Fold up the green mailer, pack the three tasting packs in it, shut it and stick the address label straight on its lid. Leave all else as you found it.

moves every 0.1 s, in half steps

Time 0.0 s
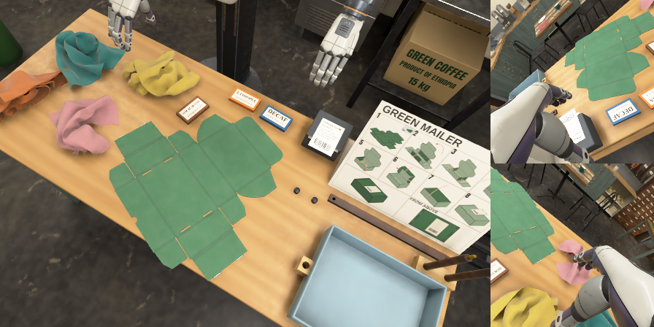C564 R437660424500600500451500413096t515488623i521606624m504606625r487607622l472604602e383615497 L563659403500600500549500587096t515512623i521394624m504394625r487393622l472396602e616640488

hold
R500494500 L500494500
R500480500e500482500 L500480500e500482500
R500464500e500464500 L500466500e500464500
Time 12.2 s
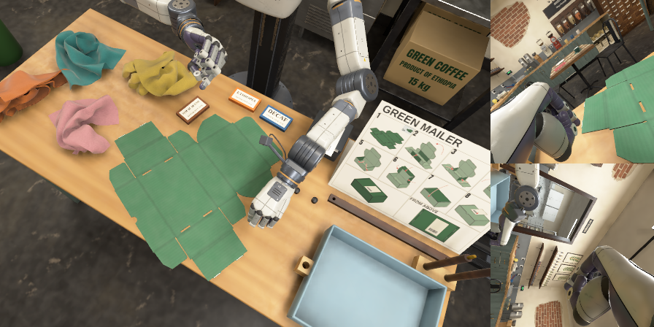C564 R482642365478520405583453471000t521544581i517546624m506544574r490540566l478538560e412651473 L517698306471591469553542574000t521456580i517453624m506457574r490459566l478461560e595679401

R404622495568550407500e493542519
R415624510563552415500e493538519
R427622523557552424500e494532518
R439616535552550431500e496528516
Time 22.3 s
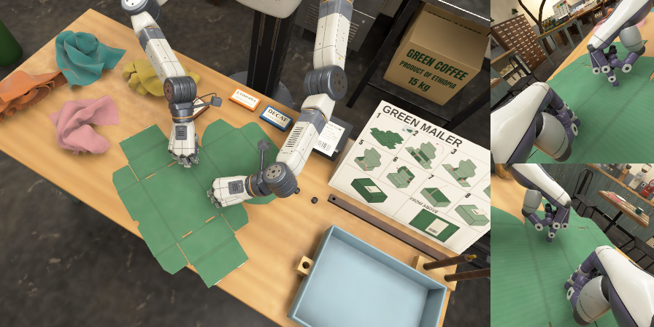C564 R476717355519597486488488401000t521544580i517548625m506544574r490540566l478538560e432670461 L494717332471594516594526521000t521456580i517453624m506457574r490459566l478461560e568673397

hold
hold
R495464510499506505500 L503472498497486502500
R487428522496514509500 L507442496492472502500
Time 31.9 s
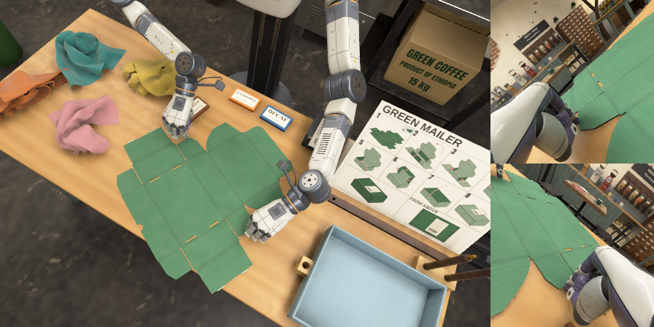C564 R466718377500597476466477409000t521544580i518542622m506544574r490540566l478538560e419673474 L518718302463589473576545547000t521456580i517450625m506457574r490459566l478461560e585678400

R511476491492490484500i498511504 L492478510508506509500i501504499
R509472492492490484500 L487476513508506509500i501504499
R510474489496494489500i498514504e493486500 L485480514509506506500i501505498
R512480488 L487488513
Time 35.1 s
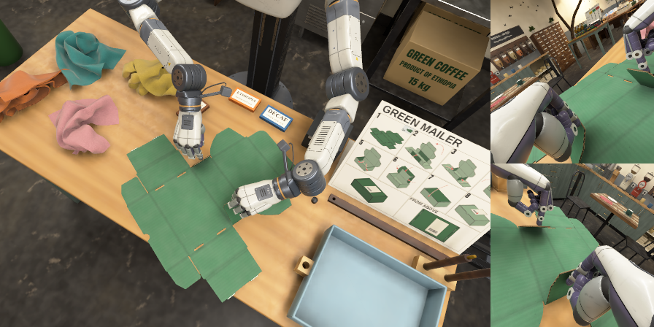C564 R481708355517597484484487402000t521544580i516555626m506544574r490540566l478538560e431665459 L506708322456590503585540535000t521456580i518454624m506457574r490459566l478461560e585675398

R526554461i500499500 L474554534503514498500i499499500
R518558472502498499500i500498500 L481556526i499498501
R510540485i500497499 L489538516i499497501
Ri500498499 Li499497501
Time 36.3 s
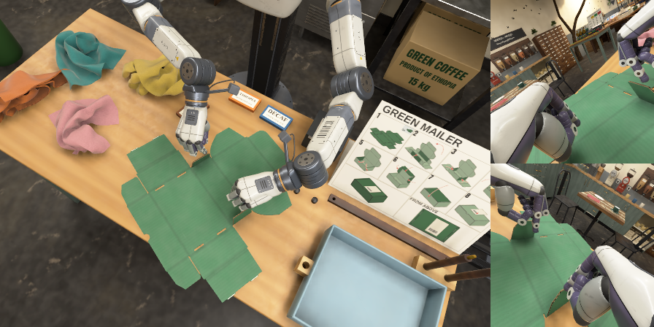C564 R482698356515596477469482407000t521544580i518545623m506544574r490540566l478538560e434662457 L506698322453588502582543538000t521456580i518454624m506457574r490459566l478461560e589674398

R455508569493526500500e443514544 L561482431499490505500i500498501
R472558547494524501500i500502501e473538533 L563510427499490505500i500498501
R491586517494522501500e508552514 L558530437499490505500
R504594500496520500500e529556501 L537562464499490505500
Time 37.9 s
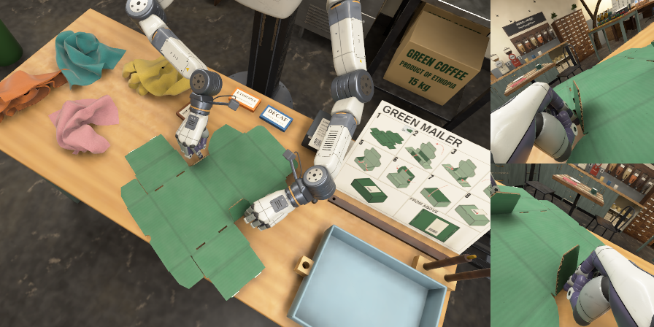C564 R478715360511596474451483415000t521544580i518544623m506544574r490540566l478538560e435673460 L517714314455589496573539555000t521456580i517451625m506457574r490459566l478461560e591679401

R475478508504468495500i499507502e452474522 L490482557514474485500
R466492509501464497500i499506502 L488498568513470487500
R467494508499466498500 L485502565514470492500i500501500
R483494503499476498500 L487500545510480497500i500499500
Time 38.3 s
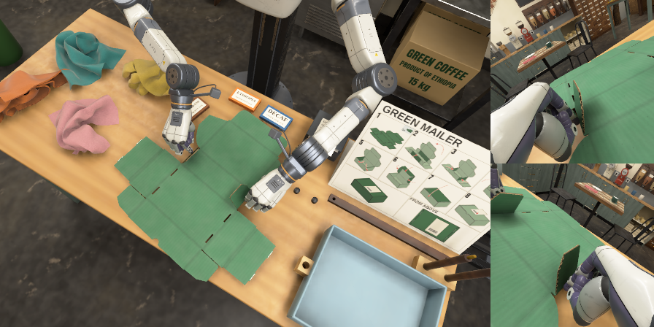C564 R470714363517596480471485406000t521543580i518544623m506544574r490540566l478538560e425669465 L517713326465593494562528573000t521456580i517450625m506457574r490459566l478461560e607675403

Ri498507502 L488500523i500501500
R510494497i498508502 Li501505499
hold
hold
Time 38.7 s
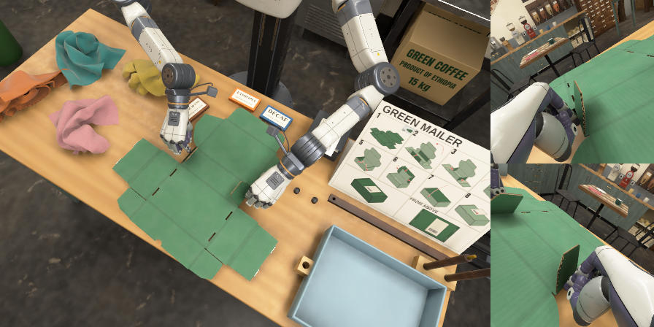C564 R470714363517596480473485405000t521543580i518545623m506544574r490540566l478538560e423668466 L517713326465594494561527574000t521456580i517452624m506457574r490459566l478461560e608674404

Ri498508503 Li501504499
R512494500i498509503 L489498509503500501500i501504499
R515496514498494497500i498510503 L496498528507498496500
R521496534498492497500 L503498552512496493500i500502499
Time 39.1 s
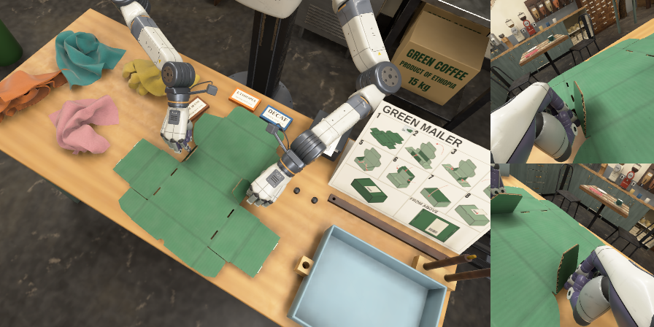C564 R470714365518596480474485405000t521544580i517547624m506544574r490540566l478538560e422668467 L518713329468595496560524576000t521456580i518454624m506457574r490459566l478461560e609674404

R523494547499490498500 L508498568512494493500i500501500
R527494549499490498500i498508502 L509498569510494497500
R526496547499490498500 L509500569508494498500
R526496547501488497500e478498522 L508500568508494498500i499500500e536488518
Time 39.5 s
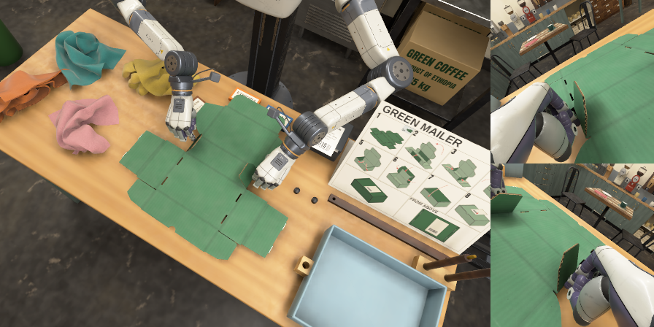C564 R473714375518596481479485403000t521544580i517548625m506544574r490540566l478538560e417670473 L523713342472596500557517581000t521456580i517453624m506457574r490459566l478461560e618672408

R526494547501488497500e480496521 L509500569506494499500i499500500
R525496546498490497500e483502522 L508500568504494500500i500501500
R521508531493492497500 L503510547500498504500
R514516515490494499500 L497518523494500509500
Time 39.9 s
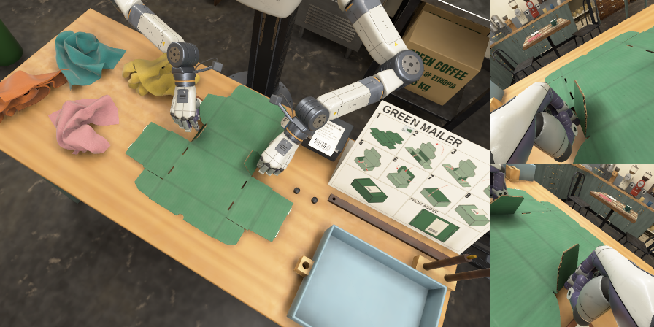C564 R475715383520596480484483403000t521544580i517548625m506544574r490540566l478538560e413670478 L526714352472596498553517583000t521456580i517452625m506457574r490459566l478461560e626671412

R492508514488496500500 L511512498492502510500
R474492523488498500500 L529496482492502507500
R471490522i499503501 L533488480495500503500
R486494511i500497499 Li500499500
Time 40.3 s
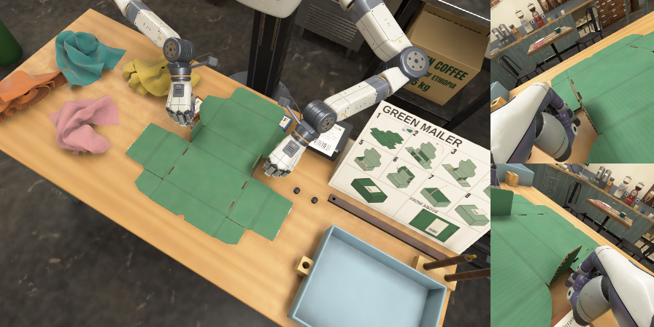C564 R472714387519595474485477404000t521544580i516553626m506544574r490540566l478538560e410672485 L530714350468594494553523582000t521456580i517453624m506457574r490459566l478461560e630669415

Ri501496499
Ri501496499
hold
hold
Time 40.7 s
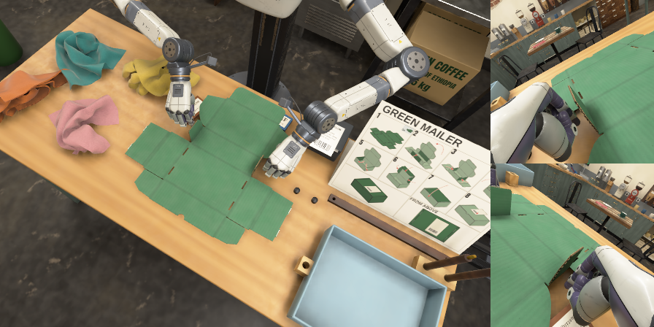C564 R471714387520595474485477404000t521544580i517548625m506544574r490540566l478538560e409672485 L530714350468594494553523582000t521456580i517452624m506457574r490459566l478461560e630669415

hold
R498500501
hold
hold
hold
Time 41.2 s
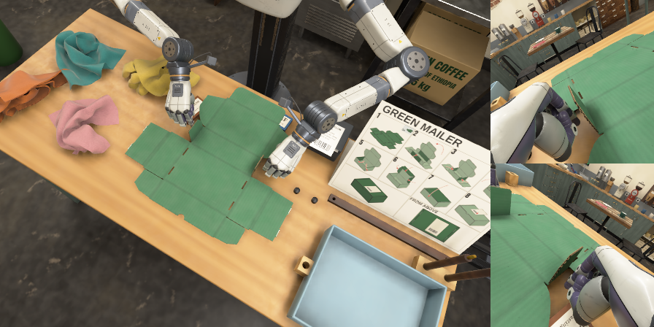C564 R471714387520595474485477404000t521544580i517548625m506544574r490540566l478538560e409672486 L530714350468594494553523582000t521456580i517452624m506457574r490459566l478461560e630669415

R514512485500494500500 L493476497
R523522472500490500500 L485454495
R520518479 L472452500497504499500
L463466513496506500500
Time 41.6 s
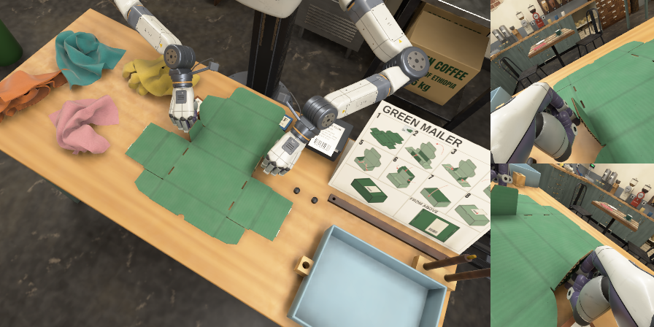C564 R474717383521595475489477403000t521544580i517548625m506544574r490540566l478538560e412673482 L528708349468594494553523581000t521456580i517452624m506457574r490459566l478461560e628668413

L455488522496506500500
L452508529496508500500i499497501
L454530528496508500500
L461542521496506500500
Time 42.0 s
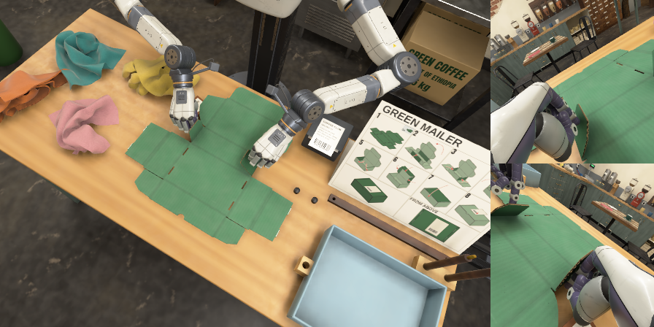C564 R474717383521595475489477403000t521544580i517548625m506544574r490540566l478538560e412673482 L518708355467594493558526577000t521456580i517451625m506457574r490459566l478461560e624672411

L468552517497504499500i500498501
L476552514
L486534508i500501500
R495496499e496492500 L497508502i500504499
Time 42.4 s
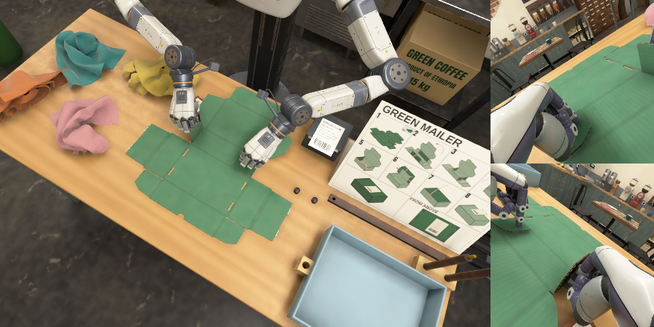C564 R474717383521595475489477403000t521544580i517548625m506544574r490540566l478538560e412673482 L513716357467594492559528576000t521456580i517449626m506457574r490459566l478461560e620678412

R473482498498500501500e485480509 L494472494499500498500i501505498e496484489
R450468495497502502500e475470517 L489434481497500499500i501506498
R436466483494504506500 L487410463493496500500i501505498
R437476470492506507500 L491420450489494497500i500502500
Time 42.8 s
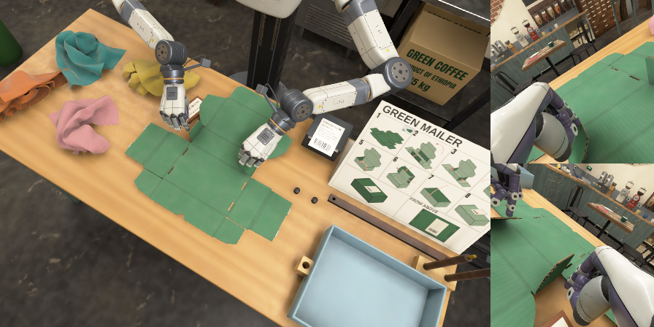C564 R466712382518594473488475404000t521544580i517548625m506544574r490540566l478538560e408668485 L511705353467594489558529576000t521456580i518455623m506457574r490459566l478461560e618674408

R440486455491508508500 L496450428489494497500i500498501
R445498447492508510500 L501480408489492497500
R449502442492508510500 L502500403487492498500
R447500443490508511500e513496478 L505508404487492498500
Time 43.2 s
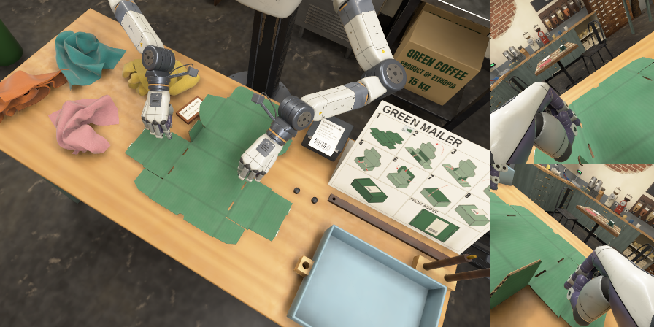C564 R453710371511594467485468406000t521544580i517548625m506544574r490540566l478538560e409668482 L511699336470593480555534576000t521456580i518453624m506457574r490459566l478461560e611672404

R445498444490508511500 L510518405487492498500
R446500446490508511500 L516526406487494498500
R447502443491508508500 L520534406487494498500
R450502444491508508500 L522538409487492498500e462500488
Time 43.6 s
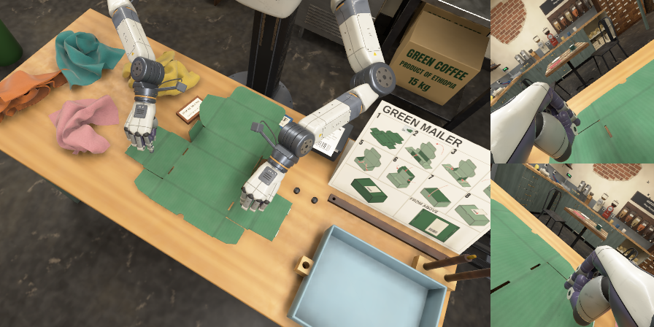C564 R442710359502592460483461409000t521544580i517548625m506544574r490540566l478538560e413668477 L513703316472592471552540575000t521456580i518453624m506457574r490459566l478461560e603673401

R447500443490508511500 L523538411487492498500
R450500448490508511500 L523536418487492498500
R469500468 L516524448490494499500
hold
